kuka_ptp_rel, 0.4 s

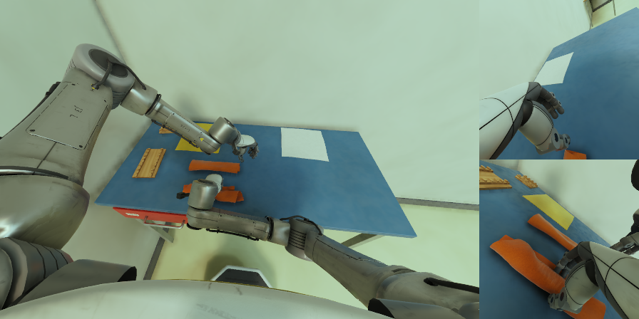R joints 32 -3 -73 96 -8 -100 81, 461 160 151, 0 -1 -100, 100 0 0, 39, tips 14 22 134, 25 78 136, 6 78 135, -11 73 131. L joints 91 40 -124 101 20 -15 89, 627 23 215, -1 0 -100, -62 78 1, 39, tips 14 -23 134, 25 -79 135, 6 -78 136, -12 -79 131. Torso joints 850. Base. Head 6 50. Camera 132 10 796, 64 7 -77, 11 -99 0

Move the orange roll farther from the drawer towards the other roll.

R: PTP_REL {A1 1.15, A2 0.53, A3 -0.81, A4 0.39, A5 1.29, A6 -0.35, A7 1.30}
R: GRIP(38.9)
R: SET_thumb({thumb_x -0.2, thumb_y -3.0, thumb_z 0.4})
R: SET_index({index_x 0.2, index_y 3.9, index_z -0.1})
R: SET_middle({middle_x 0.0, middle_y 2.0, middle_z 1.3})
R: SET_ring({ring_x -0.1, ring_y 6.1, ring_z -0.2})
L: PTP_REL {A1 0.17, A2 0.02, A3 -0.08, A4 0.05, A5 0.11, A6 0.07, A7 0.01}
SET_torso({t1 -1.2})
